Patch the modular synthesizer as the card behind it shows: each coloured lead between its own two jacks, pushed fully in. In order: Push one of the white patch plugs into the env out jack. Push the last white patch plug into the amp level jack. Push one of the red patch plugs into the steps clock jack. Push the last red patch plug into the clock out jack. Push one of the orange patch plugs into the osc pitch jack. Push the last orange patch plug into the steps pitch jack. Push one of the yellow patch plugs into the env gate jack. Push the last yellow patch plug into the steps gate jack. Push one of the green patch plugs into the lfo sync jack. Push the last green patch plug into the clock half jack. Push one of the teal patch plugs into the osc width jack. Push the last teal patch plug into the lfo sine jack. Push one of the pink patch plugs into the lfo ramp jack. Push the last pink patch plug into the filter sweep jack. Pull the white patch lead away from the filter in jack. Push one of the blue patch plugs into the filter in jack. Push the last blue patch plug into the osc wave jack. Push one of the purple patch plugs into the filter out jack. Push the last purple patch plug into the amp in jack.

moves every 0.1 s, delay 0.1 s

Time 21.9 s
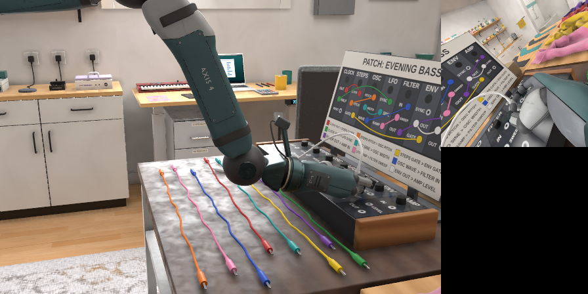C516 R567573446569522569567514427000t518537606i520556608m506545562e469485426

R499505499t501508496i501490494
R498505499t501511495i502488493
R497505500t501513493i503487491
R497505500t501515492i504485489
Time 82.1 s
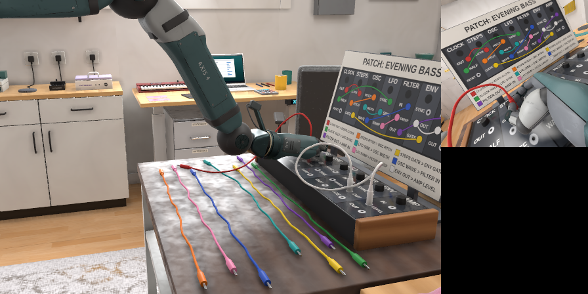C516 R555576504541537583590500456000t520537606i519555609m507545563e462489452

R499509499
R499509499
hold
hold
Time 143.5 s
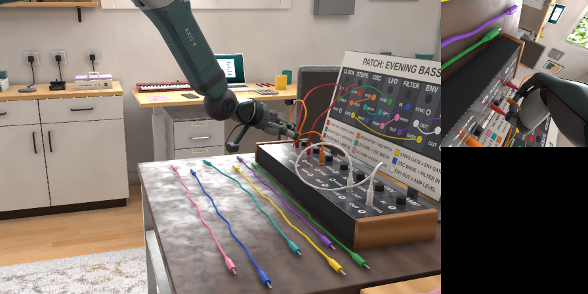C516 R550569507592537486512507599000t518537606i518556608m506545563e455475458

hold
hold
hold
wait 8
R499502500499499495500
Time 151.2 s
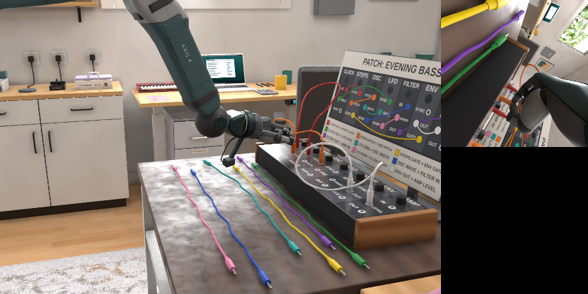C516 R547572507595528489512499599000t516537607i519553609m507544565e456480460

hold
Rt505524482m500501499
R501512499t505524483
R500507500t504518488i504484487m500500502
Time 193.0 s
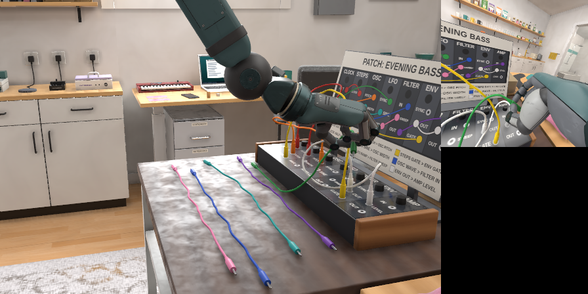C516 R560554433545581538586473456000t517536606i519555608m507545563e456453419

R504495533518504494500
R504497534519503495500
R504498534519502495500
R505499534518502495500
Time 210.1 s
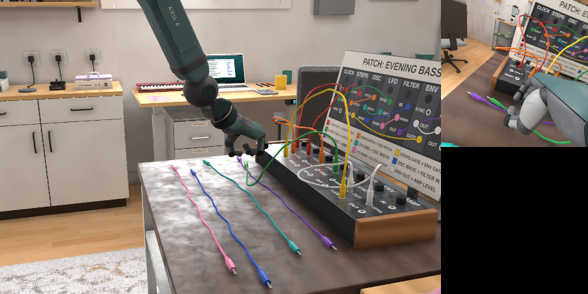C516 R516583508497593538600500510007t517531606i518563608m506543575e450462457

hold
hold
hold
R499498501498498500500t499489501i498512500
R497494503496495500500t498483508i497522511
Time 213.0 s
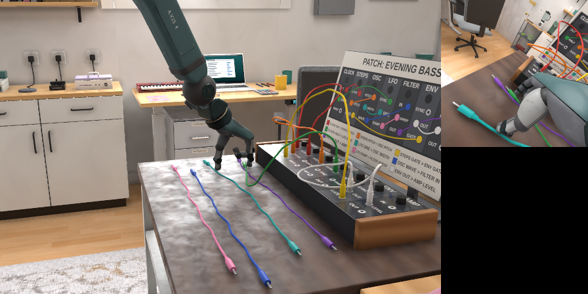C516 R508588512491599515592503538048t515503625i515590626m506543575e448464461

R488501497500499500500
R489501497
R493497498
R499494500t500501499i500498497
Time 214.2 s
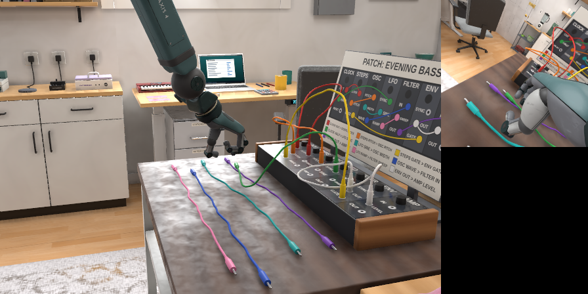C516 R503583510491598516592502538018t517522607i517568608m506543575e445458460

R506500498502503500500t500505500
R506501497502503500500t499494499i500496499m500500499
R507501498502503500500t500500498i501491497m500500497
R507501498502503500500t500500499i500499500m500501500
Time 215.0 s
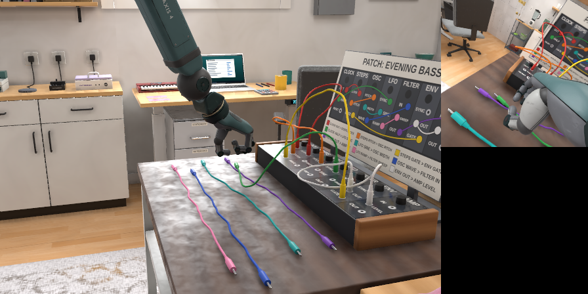C516 R508583509492597522595501530005t517531605i518559606m506543573e447459459

R506501498502503500500
R505501498
R503501498501501500500
R502501499501501500500
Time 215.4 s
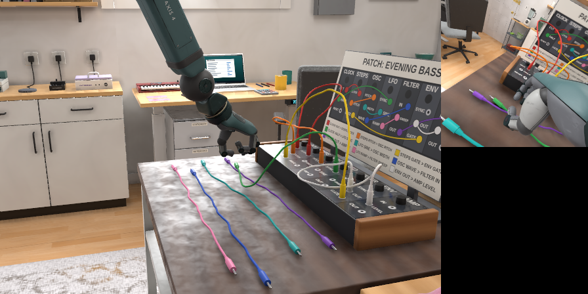C516 R511583508493597524597500526008t517530606i518563607m506543574e448460458

hold
R501501500
hold
hold
hold
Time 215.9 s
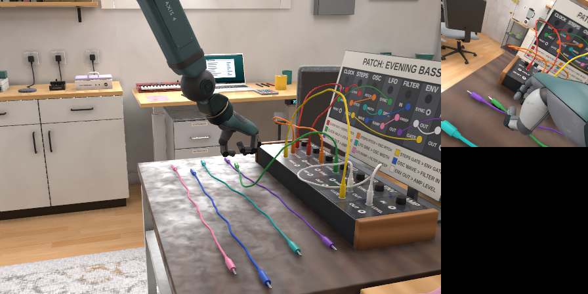C516 R511583508494597525597500525008t517530606i518563607m506543574e448460458

R500503506500499500500t501502499i500499499
R499505512500498500500t501507498i501494498m500500498
R499512515500497500500t501503499i501497499m500500499
R499518514t501507497i501493497m500500497
R500520509t500499500i500500501m500500501
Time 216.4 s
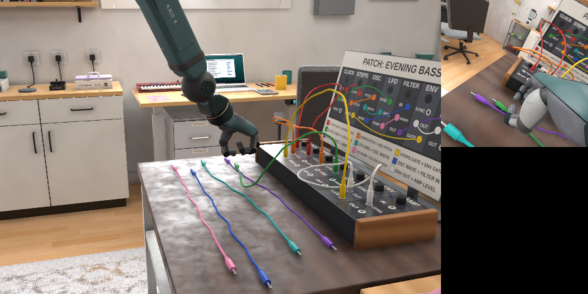C516 R511585512493597525596500527002t518535605i518559606m506543573e448463460

R500519503t499497502i499503502
R500514500
R500509499
hold
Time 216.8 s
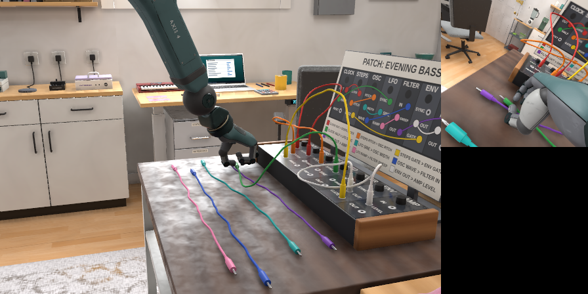C516 R511592514493597525596500528004t518533606i518561607m506543574e450469462

R501502500
R502502500
R504502501
R507502502
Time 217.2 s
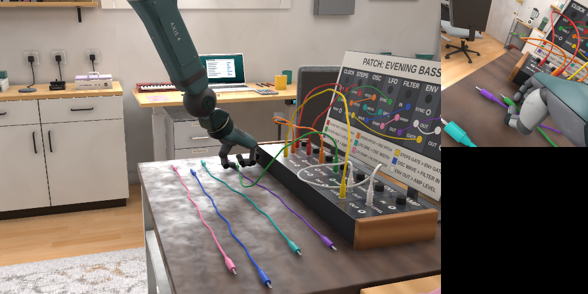C516 R511592514493597525596500528005t518532606i518562608m506543574e450470462

R508502502
R506503502
R504504501
R503505501t500505500i500495500
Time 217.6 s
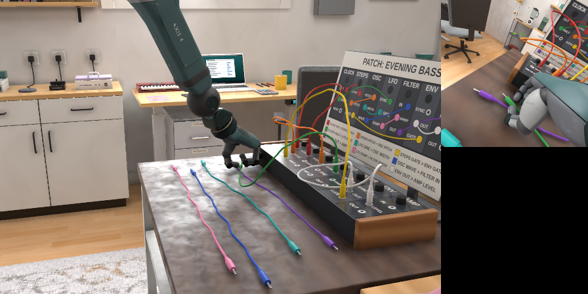C516 R513592514493597525596500528005t518532606i518561607m506543574e451471462

hold
Ri501496500
Rt500499500i500499500
Rt500505497i501494496m500500499
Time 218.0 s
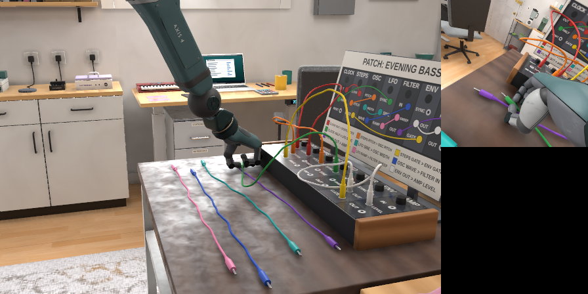C516 R514593514493597525596499528000t518535606i518557608m506543574e451471462

Rt501512494i502488493m500500497
Rt502517491i504485490
Ri503485491m500500497
Rt502517491m500500497
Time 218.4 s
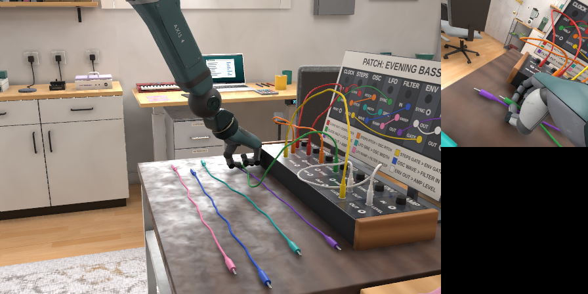C516 R514593514493597525596500528000t518535605i521555607m506543572e451472462

Rm500500497
Ri504485490m500500497
Rt502516492m500500497
hold
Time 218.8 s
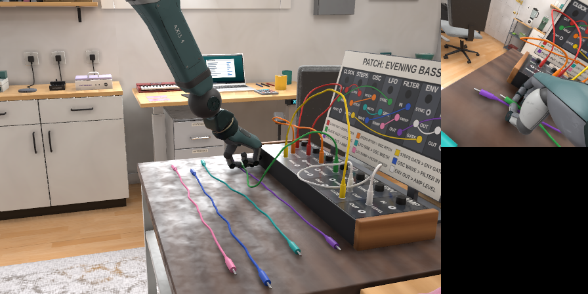C516 R514593515493597525596500528000t518537604i519555608m507543568e451472462

R501502500m500500497
R501496500500499499500t501514494i503486491m500500497
R500488500499498498500t501512494i503487492
R497478500498495497500m500501498
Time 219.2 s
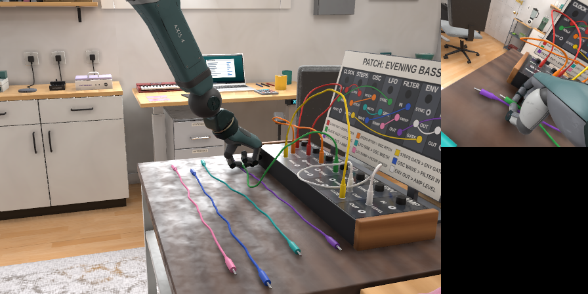C516 R514592515493597525596499528000t518537605i519555608m507543565e451471462

R493469500497493495500t502511495i503487492
R487466498496490493500i503488492
R482465496495488492500t501510495m500501500
R480467495494487491500
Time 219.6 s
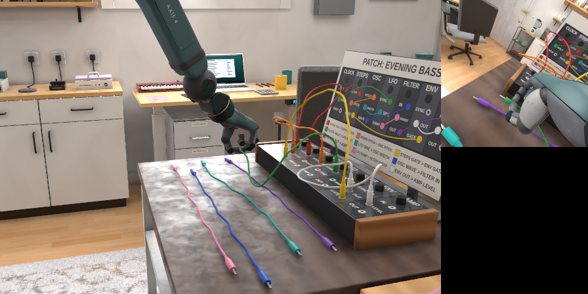C516 R512581514498598520593494537000t518537606i518555609m507544563e447461460

R479471496493486490500
R481477497493485489500
R483482497493486489500
R486487497493486489500i502489493
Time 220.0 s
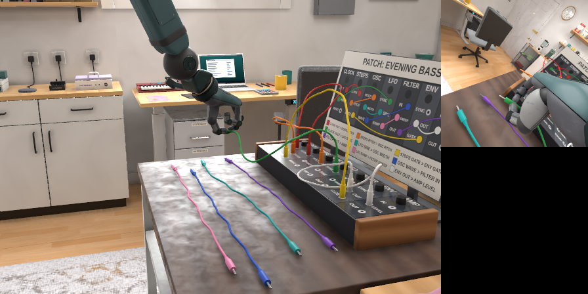C516 R504568511510599512582485556000t518537606i518556609m507545563e439448457

R487490498492486488500
R489493499492486488500
R490495499493487488500
R492497498493488488500
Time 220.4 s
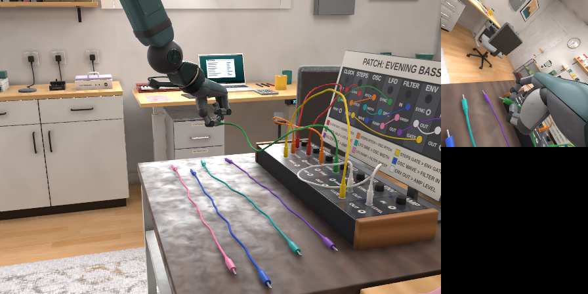C516 R499563510526597505565479573000t516537606i526554608m507545563e435443456

R494497499492488487500t504511493
R498497500492488487500
R503496502492489487500
R509495503492489486500
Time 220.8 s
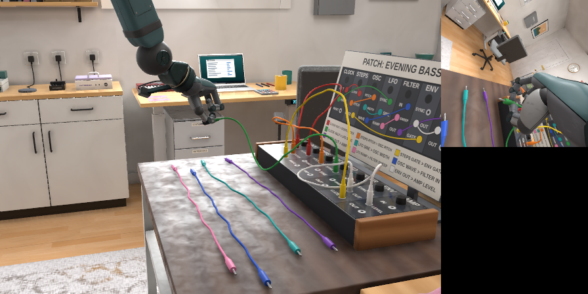C516 R498560509543590501547477585000t516537606i526553608m507545563e433442456

R515495505491490486500
R522494506491491486500t505512493i495490493
R529492508491491485500
R537491510491492484500
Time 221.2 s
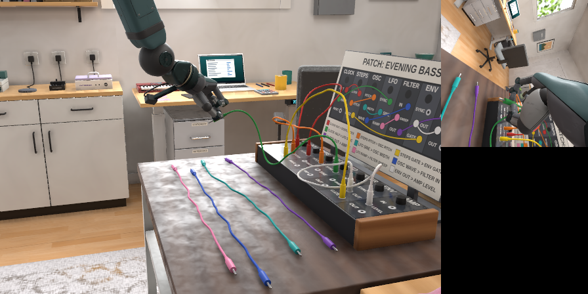C516 R504557511560580498530480593000t516537607i525554608m507545563e434443457

R544491512490493485500i500490494
R549491514490494485500i502491495
R551492514490494485500
R550496514490494485500
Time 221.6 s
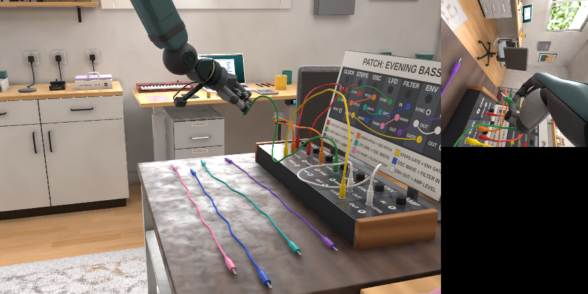C516 R522553516577564495516489598000t519536607i519555608m507545563e439449458

R547503514489494485500
R537518511490495486500
R524534507491495488500
R512540503494496491500
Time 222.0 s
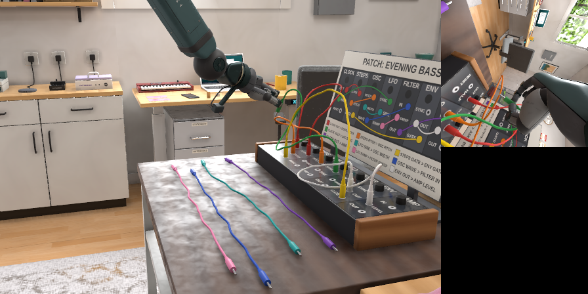C516 R542553522589546493507502600000t519536607i520555609m507545563e447462461

R505536502497498495500
R501526501
R499517501
R499510500
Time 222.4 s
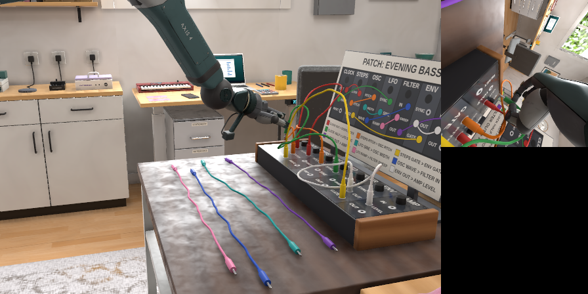C516 R546567523592538494504507600000t519536606i520555609m507545563e451475464

R499506500
Rt500511494i501488492
hold
hold
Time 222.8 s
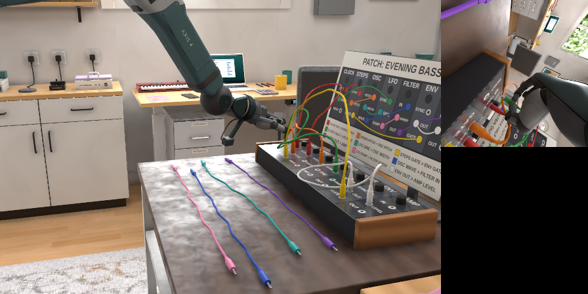C516 R545569523592538494504507600000t519536606i520555609m507545563e452477464

hold
hold
hold
hold
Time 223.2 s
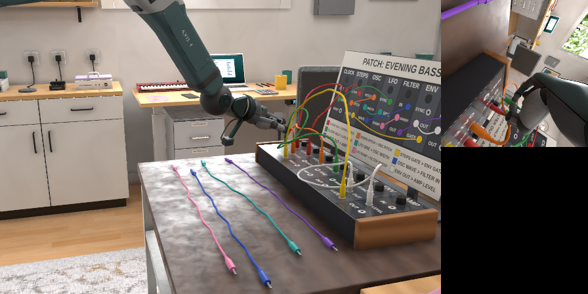C516 R545569523592538494504507600000t518537606i519555609m507545563e452477464

R499502501500498495500
R497503502500497491500
R497505502500498492500
R499505501
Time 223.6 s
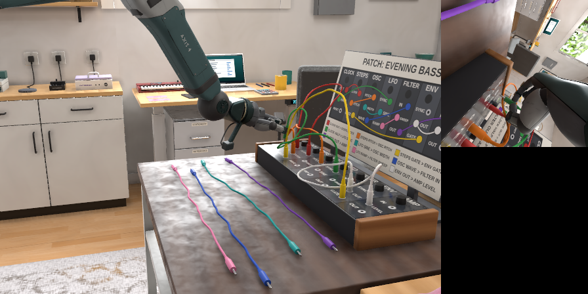C516 R544569523595531496502507600000t518536606i519555609m507545563e452479465

R500505500
R501504500
R500504499
R499503499
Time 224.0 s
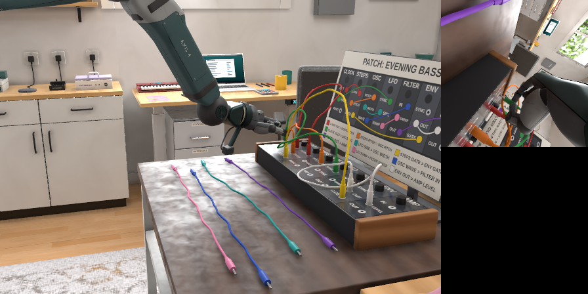C516 R544571523596529496502507600000t517537606i519555609m507545563e452481465

R497502498
R497503498
R497504498503501500500
R497504499506501500500
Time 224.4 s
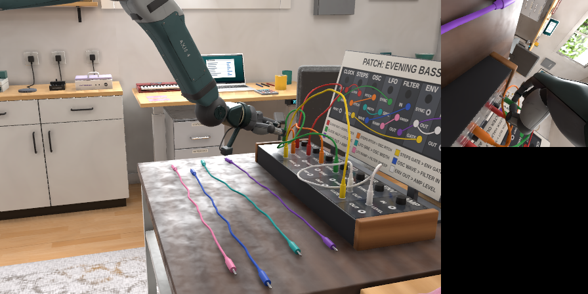C516 R543571523596529496502506600000t517537606i519555609m507545563e452481465

R499502499506501500500
hold
R500502500
hold
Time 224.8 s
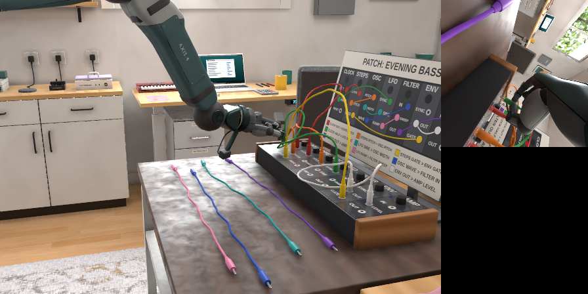C516 R543572522596529497504500600000t517537606i519555609m507545563e452482465

hold
hold
R500504500t503517490i503483488
R500507500t504521486i504479484
R500508500t504522486
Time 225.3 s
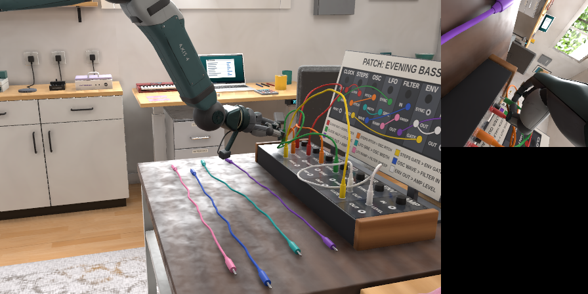C516 R543572522596529497504500600000t517536606i519555609m507545563e452482466

R500509500
R500509500
R501511500
R501512500
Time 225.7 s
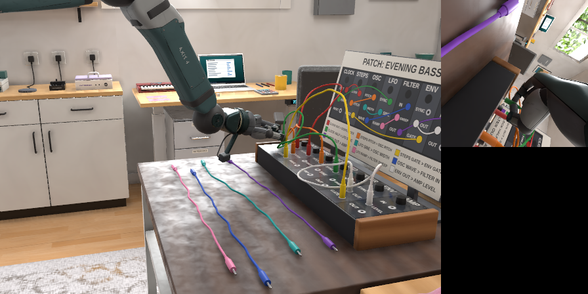C516 R543573522596529497503500600000t516537606i519555609m507545563e453483466

R500513500
R501513500
R501513500
R501514500
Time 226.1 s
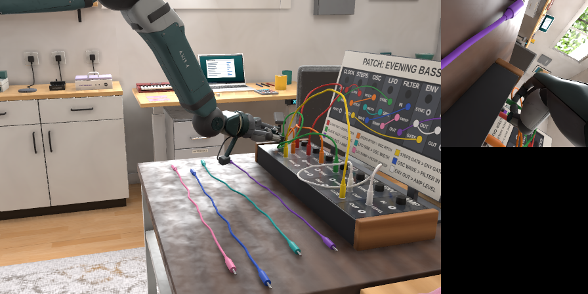C516 R543575522596529497504499600000t515537606i519555609m507545563e453485466

hold
hold
hold
R501507500t503511494i502488493
R500502499t501500500i500499500
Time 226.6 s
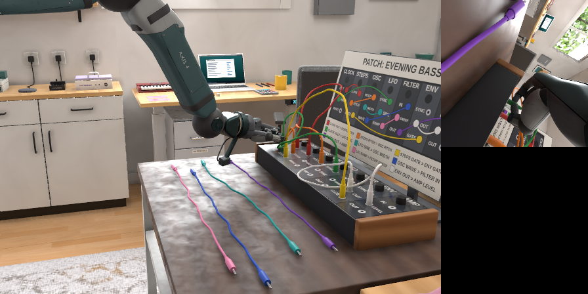C516 R543575522596529497504499600000t514537606i519555609m507545563e453486466

R500501499t500498500i499502500
R501501499t499495501i497504499
Rt501494501i499508499m500499503
R501500500t502494501i499507499m500499507
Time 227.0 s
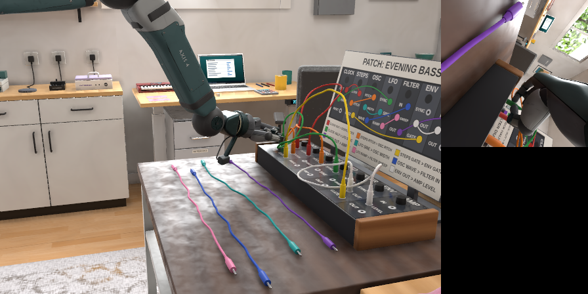C516 R542575522595530497504500600001t514535606i518557609m507545563e453484466

R500497500t503499500i500504499m500498507
R500496500i500500499m500499507
R500497500500500500500m500500505
hold
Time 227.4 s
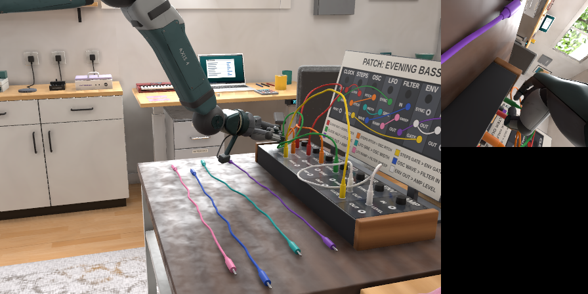C516 R543574522596529497504500600007t517531607i518563608m507543570e453483466

Rt501501500i500499500
hold
R500500500
R499494500m500500501
R496486500t500498500i500501500
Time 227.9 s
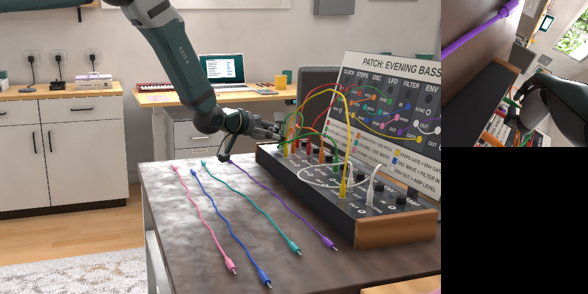C516 R542573522596529497504500600006t518532607i518562608m507544573e453483466

R490478500502500503500
R483474501505501507500
R476475501507501511500
R472480500509502515500
